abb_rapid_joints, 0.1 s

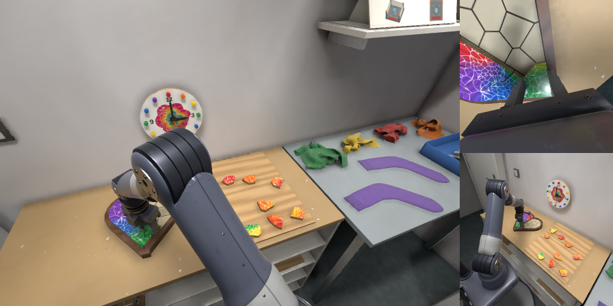R joints -31 48 78 0 55 72, 494 259 51, 0 -1 -100, -66 -75 1, 48. Torso joints 472. Base. Camera 22 126 709, 73 -26 -63, -34 -94 0
MoveAbsJ [-30.9,47.6,78.0,-0.2,54.6,72.2], vmax, fine, tool0;
g_MoveTo 48.4;
Set_torso [472.3];
Set_base [0.0,0.0,0.0];

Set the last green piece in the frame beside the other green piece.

MoveAbsJ [-31.1,47.8,78.4,-0.2,54.0,72.4], vmax, fine, tool0;
g_MoveTo 38.8;
Set_base [0.0,-0.1,0.0];
